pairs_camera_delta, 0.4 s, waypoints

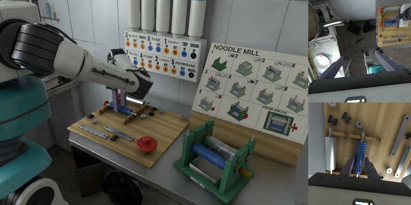R -168 24 1081, -3 88 47, -52 39 -76, 42. L -528 -315 919, -2 88 47, 87 25 -42, 128. Base. Camera 578, 2 -88 -47

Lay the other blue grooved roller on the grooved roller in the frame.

R: position x=+0 y=+4 z=+2 rotation rx=+0.2 ry=+0.0 rz=+0.0 | base forward=+0 left=+0 turn_left=+0.0
